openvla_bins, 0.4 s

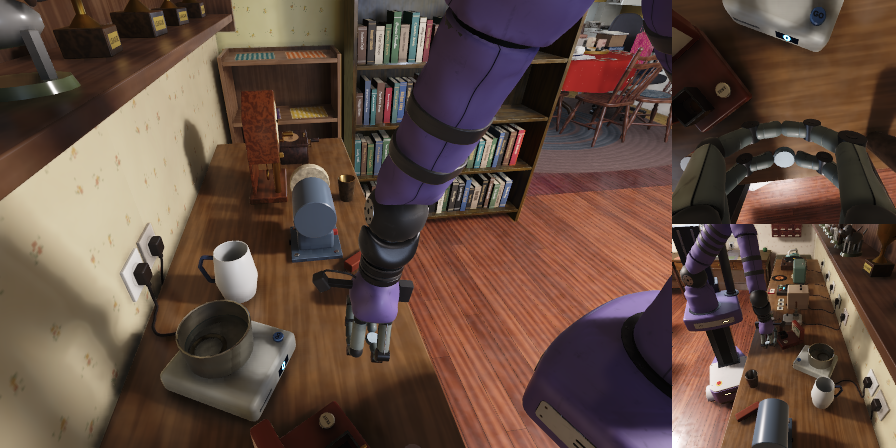R 40 191 572, -13 82 55, -2 -56 83, 0, tips 18 -8 130, 18 5 130, -18 19 130, -18 -19 130. Camera 575, -1 -83 -56

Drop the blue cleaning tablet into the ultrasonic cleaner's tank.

67 97 111 125 93 163 0 128 128 128 128 128 128 128 128 128 128 128 128
